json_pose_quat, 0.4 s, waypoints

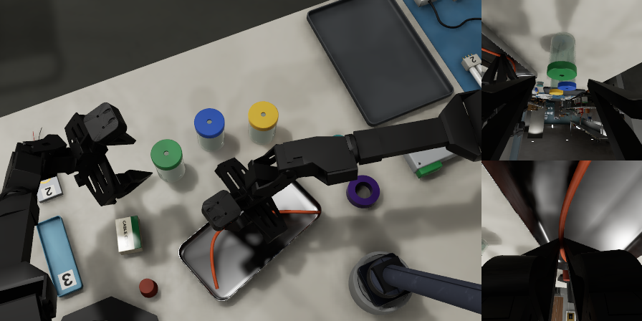R 196 200 26, -3 50 -86, -97 -22 -9, 4. L 337 299 116, 7 -71 -70, 100 9 0, 66. Camera -62 283 959, 36 -15 -92, -39 -92 0
{"right": {"position": [0.196, 0.200, 0.026], "rotation": [0.196, -0.762, 0.593, 0.174], "gripper": 0.004}, "left": {"position": [0.337, 0.299, 0.116], "rotation": [0.287, 0.622, 0.681, -0.259], "gripper": 0.066}}

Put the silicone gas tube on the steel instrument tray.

{"right": {"position": [0.195, 0.202, 0.025], "rotation": [0.196, -0.762, 0.592, 0.174], "gripper": 0.000}, "left": {"position": [0.337, 0.298, 0.115], "rotation": [0.282, 0.624, 0.681, -0.258]}}
